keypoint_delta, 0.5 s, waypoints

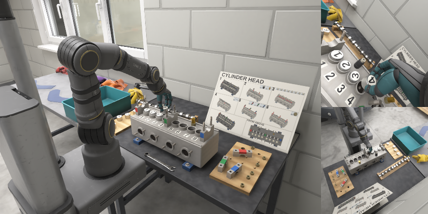R -4 457 920, 0 100 0, 59 0 81, 25, tips 13 19 105, 20 57 105, 6 57 105. Base. Camera 1433, -2 44 90, 100 5 0

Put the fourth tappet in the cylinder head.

R501521498510500512493500488t502516496i500492498m500493497 B500500500
